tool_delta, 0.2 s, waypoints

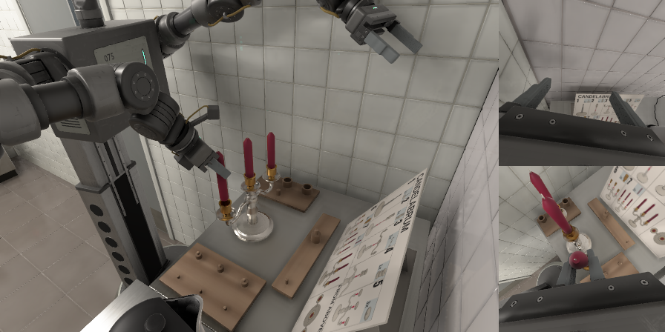R -85 370 556, 49 82 30, 52 0 -85, 21. L 315 136 624, 58 53 -62, -72 -2 -70, 110. Camera 1507, -3 54 84, 100 5 0

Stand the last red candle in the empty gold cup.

R499503503499500500479 L500499500
